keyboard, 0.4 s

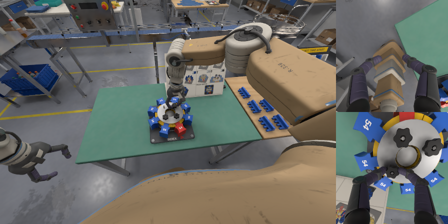R 41 508 409, 1 100 -1, -94 0 -34, 24, tips 0 -20 145, 0 21 146. L -411 467 85, 0 100 0, 29 0 96, 47, tips 0 32 146, 0 -32 146. Base. Head -17 54. Camera 620, 0 81 58, 100 0 0

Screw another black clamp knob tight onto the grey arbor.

R> a1 w1 z10 thumb 0 -23 8 index 0 30 12 L> w1
